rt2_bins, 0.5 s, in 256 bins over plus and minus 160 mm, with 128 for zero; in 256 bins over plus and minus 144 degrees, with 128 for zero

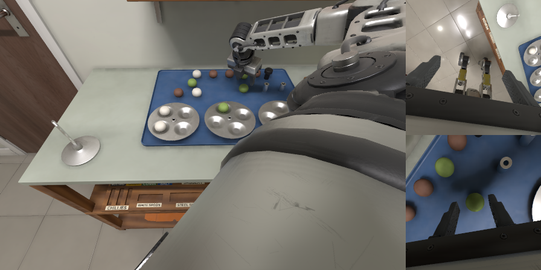R 337 -636 66, 1 -43 -90, -100 -2 0, 52. L 461 108 434, 0 0 -100, 0 -100 0, 110. Base. Head -51 52. Camera 87 -59 480, 39 -48 -79, -78 -63 0

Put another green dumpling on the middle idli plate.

0 128 123 121 128 128 128 135 128 128 128 128 128 128 0 128 128 128 128 128
